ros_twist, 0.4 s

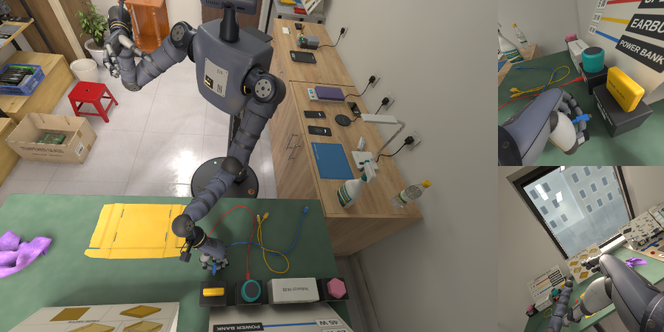R 379 -106 484, -4 93 -36, 99 10 13, 96, tips 15 -12 123, 21 106 124, 4 106 125, -13 107 122, -28 104 102. L 574 459 32, 33 31 -89, 69 -73 0, 2, tips 18 -34 106, 18 -57 108, 7 -45 62, -10 -43 56, -22 -42 51. Base. Camera 690 571 917, -51 -29 -81, -64 76 13

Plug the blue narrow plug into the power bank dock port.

right_twist: {linear: {x: 0.000, y: 0.000, z: 0.000}, angular: {x: 0.00, y: 0.00, z: 0.00}}
right_gripper: {position: 0.096}
right_thumb: {thumb_x: 0.000, thumb_y: 0.000, thumb_z: 0.000}
right_index: {index_x: 0.000, index_y: 0.000, index_z: 0.000}
right_middle: {middle_x: 0.000, middle_y: 0.000, middle_z: 0.000}
right_ring: {ring_x: 0.000, ring_y: 0.000, ring_z: 0.000}
right_little: {little_x: 0.000, little_y: 0.000, little_z: 0.000}
left_twist: {linear: {x: 0.027, y: 0.036, z: 0.003}, angular: {x: 0.00, y: 0.00, z: 0.00}}
left_gripper: {position: 0.000}
left_thumb: {thumb_x: 0.000, thumb_y: 0.000, thumb_z: 0.000}
left_index: {index_x: 0.000, index_y: 0.000, index_z: 0.000}
left_middle: {middle_x: 0.000, middle_y: 0.000, middle_z: 0.000}
left_ring: {ring_x: 0.000, ring_y: 0.000, ring_z: 0.000}
left_little: {little_x: 0.000, little_y: 0.000, little_z: 0.000}
cmd_vel: {linear: {x: 0.000, y: 0.000}, angular: {z: 0.000}}
